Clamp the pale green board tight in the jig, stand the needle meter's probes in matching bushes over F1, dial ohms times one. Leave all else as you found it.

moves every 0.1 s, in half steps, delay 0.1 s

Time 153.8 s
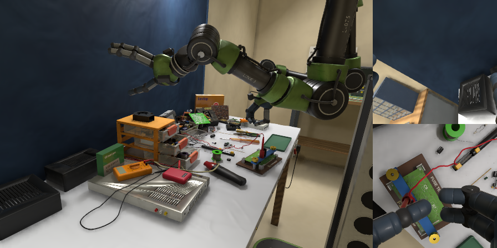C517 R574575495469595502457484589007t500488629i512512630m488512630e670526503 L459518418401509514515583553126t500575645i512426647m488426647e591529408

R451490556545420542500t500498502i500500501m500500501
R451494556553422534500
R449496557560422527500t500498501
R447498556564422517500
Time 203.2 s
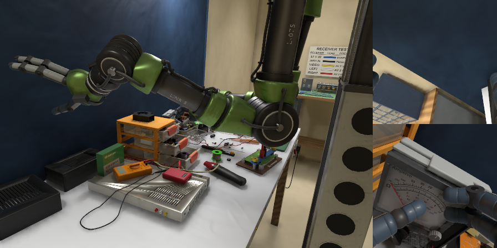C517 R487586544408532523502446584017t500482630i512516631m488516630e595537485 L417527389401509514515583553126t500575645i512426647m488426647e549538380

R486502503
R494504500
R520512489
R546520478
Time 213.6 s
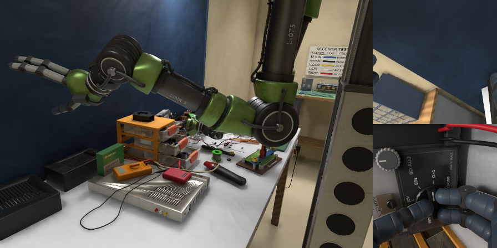C517 R486609540417553519550585482002t500490628i512509629m488509630e591537486 L417527389401509514515583553126t500575645i512426647m488426647e549538380

R503500499476516505500
hold
hold
hold
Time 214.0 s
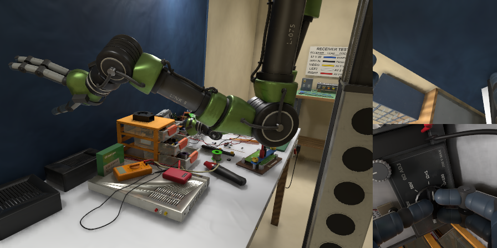C517 R486609540417553519547583470002t500490629i512508629m488509629e592537485 L417527389401509514515583553126t500575645i512426647m488426647e549538380

R500498500
hold
Rt500504498i500497499m500496498
Rt500501500i500499500m500499500
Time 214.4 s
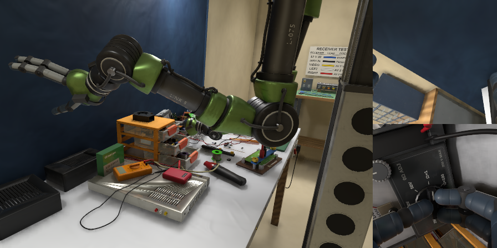C517 R486609540417553519546583470002t500490629i512508629m488509629e592537484 L417527389401509514515583553126t500575645i512426647m488426647e549538380

Rt500499500i500501500m500501500
Rt500498500i500503500m500503500
Rt500496500i500504500m500504500
Rt500495500i500505500m500505500
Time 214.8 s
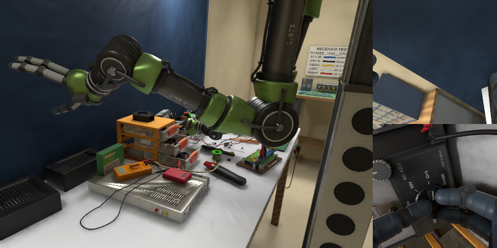C517 R486609540417553519546583470006t500487629i512510629m488511629e592537484 L417527389401509514515583553126t500575645i512426647m488426647e549538380

Rt500494500i500505501m500505501
Rt500495501i500504501
R504496500t500495501
R519486497i500502501
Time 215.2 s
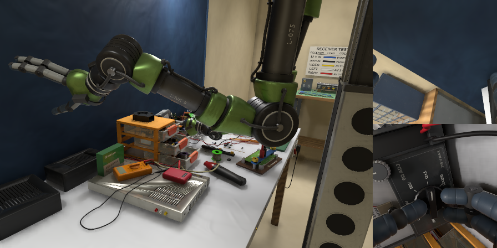C517 R486609540417553519546583470016t500482629i512515630m488516630e592537484 L416527389401509514515583553126t500575645i512426647m488426647e549538380

R533472492t500497501
R548446489t500500501
R551424486500500500500t500502500
R550412488
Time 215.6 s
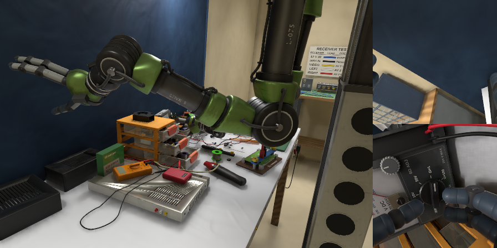C517 R492602539417553519547583470018t500481630i512516630m488516630e601538478 L416527389401509514515583553126t500575645i512426647m488426647e549538380

R543412489
R533426492
R524444495
R514466497
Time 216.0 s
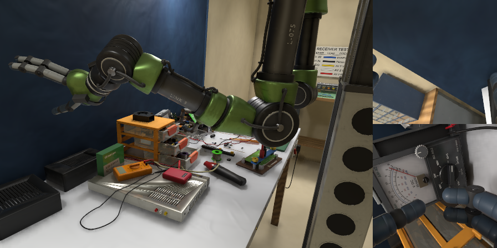C517 R497591537418554519547583470017t500482630i512516630m488516630e609537471 L417526389401509514515583553126t500575645i512426647m488426647e549538380

hold
hold
hold
hold
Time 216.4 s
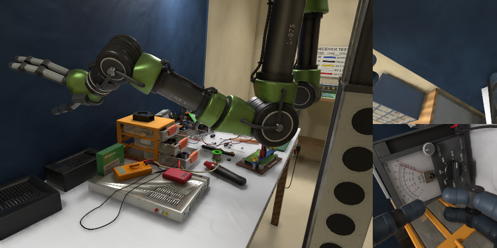C517 R498588537418553519547583470017t500482630i512516630m488516630e611537469 L416527389401509514515583553126t500575645i512426647m488426647e549538380

hold
hold
hold
hold
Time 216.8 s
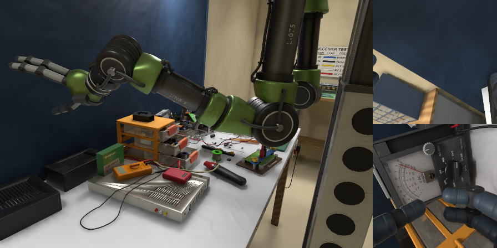C517 R498588537417553519547583470017t500482630i512516630m488516630e611537469 L416527389401509514515583553126t500575645i512426647m488426647e549538380

hold
hold
hold
hold
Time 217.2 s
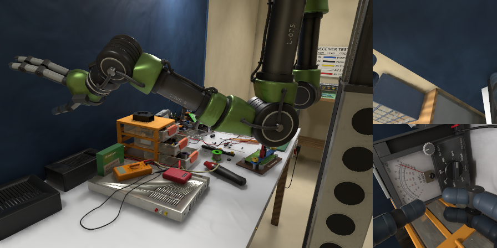C517 R498588537417553519547583470017t500482630i512516630m488516630e611537469 L416527389401509514515583553126t500575645i512426647m488426647e549538380

done
